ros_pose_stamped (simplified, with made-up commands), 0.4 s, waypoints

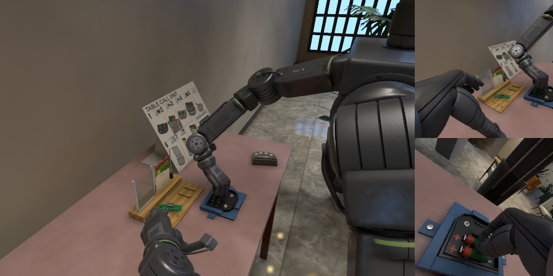R 418 -120 32, 0 -1 -100, -98 19 0, 0, tips 12 33 104, 13 47 106, 5 36 62, -8 34 56, -18 33 50. L 378 197 182, 9 -61 -78, -86 34 -37, 81, tips 13 10 103, 18 -89 104, 3 -89 105, -11 -90 102, -24 -88 86. Base. Camera 121 520 630, 43 -77 -47, -88 -48 0
right_pose: {position: {x: 0.4178, y: -0.1201, z: 0.0322}, orientation: {x: 0.635, y: -0.773, z: 0.001, w: 0.003}}
right_gripper: {position: 0.0000}
right_thumb: {thumb_x: 0.0124, thumb_y: 0.0330, thumb_z: 0.1044}
right_index: {index_x: 0.0134, index_y: 0.0475, index_z: 0.1056}
right_middle: {middle_x: 0.0052, middle_y: 0.0363, middle_z: 0.0625}
right_ring: {ring_x: -0.0081, ring_y: 0.0339, ring_z: 0.0556}
right_little: {little_x: -0.0179, little_y: 0.0327, little_z: 0.0504}
left_pose: {position: {x: 0.3785, y: 0.1969, z: 0.1816}, orientation: {x: 0.486, y: -0.810, z: 0.303, w: 0.128}}
left_gripper: {position: 0.0806}
left_thumb: {thumb_x: 0.0126, thumb_y: 0.0103, thumb_z: 0.1033}
left_index: {index_x: 0.0177, index_y: -0.0890, index_z: 0.1043}
left_middle: {middle_x: 0.0033, middle_y: -0.0895, middle_z: 0.1053}
left_ring: {ring_x: -0.0105, ring_y: -0.0901, ring_z: 0.1021}
left_little: {little_x: -0.0237, little_y: -0.0879, little_z: 0.0857}
base: {forward: 0.0000, left: 0.0000, turn_left: 0.000}

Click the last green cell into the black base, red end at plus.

right_pose: {position: {x: 0.4183, y: -0.1197, z: 0.0265}, orientation: {x: 0.636, y: -0.772, z: 0.001, w: 0.001}}
right_thumb: {thumb_x: 0.0124, thumb_y: 0.0308, thumb_z: 0.1043}
right_index: {index_x: 0.0134, index_y: 0.0465, index_z: 0.1055}
right_middle: {middle_x: 0.0052, middle_y: 0.0363, middle_z: 0.0629}
right_ring: {ring_x: -0.0081, ring_y: 0.0332, ring_z: 0.0551}
right_little: {little_x: -0.0177, little_y: 0.0325, little_z: 0.0506}
left_pose: {position: {x: 0.3791, y: 0.1966, z: 0.1814}, orientation: {x: 0.486, y: -0.810, z: 0.302, w: 0.129}}
base: {forward: 0.0001, left: 0.0000, turn_left: 0.000}
